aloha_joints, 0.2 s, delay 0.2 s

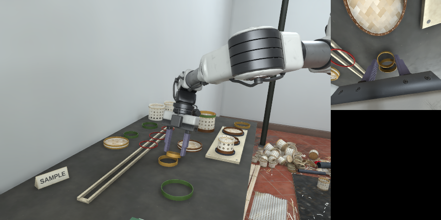R joints -57 91 108 116 108 86 34, 677 71 26, 4 28 -96, -100 9 -2, 48. Torso joints 613. Base. Camera 438 802 357, 35 -90 -25, -93 -37 5
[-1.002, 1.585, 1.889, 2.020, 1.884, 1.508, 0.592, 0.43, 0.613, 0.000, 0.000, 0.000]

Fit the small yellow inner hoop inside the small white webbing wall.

[-1.058, 1.580, 1.829, 2.026, 1.805, 1.474, 0.660, 0.34, 0.613, 0.000, 0.000, 0.000]
